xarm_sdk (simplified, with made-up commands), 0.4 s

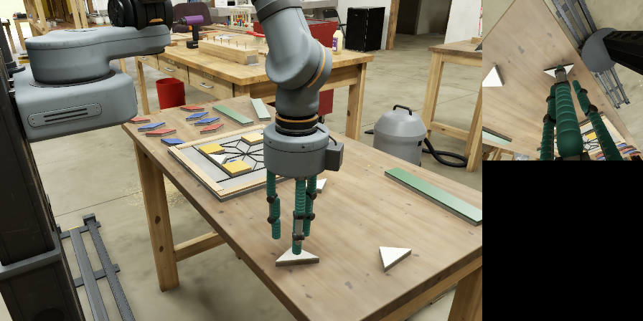R 315 -354 50, 0 1 -100, -100 -9 0, 45. Base. Camera -17 -776 451, 44 79 -43, 86 -50 -4
arm.set_servo_cartesian([315.1, -354.3, 50.5, 179.8, 0.4, -84.9])
arm.set_gripper_position(301)
base.move(0.0, 0.0, 0.0)

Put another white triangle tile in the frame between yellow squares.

arm.set_servo_cartesian([314.1, -357.8, 44.0, 180.0, -0.3, -86.0])
base.move(0.0, -0.1, 0.0)
